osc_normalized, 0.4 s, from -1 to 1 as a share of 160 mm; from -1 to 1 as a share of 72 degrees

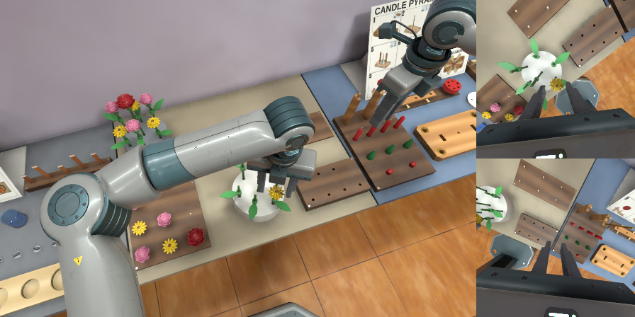R 591 -344 247, 1 0 -100, 31 -95 0, 26. L 526 -58 165, -2 -1 -100, -50 -86 2, 54. Base. Camera 298 90 793, 47 -12 -88, -29 -96 -2

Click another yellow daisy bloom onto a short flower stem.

[-0.001, -0.002, 0.000, 0.000, 0.000, 0.000, 0.59, -0.028, 0.476, 0.016, 0.000, -0.001, 0.011, 0.16, 0.000, 0.000, 0.000]
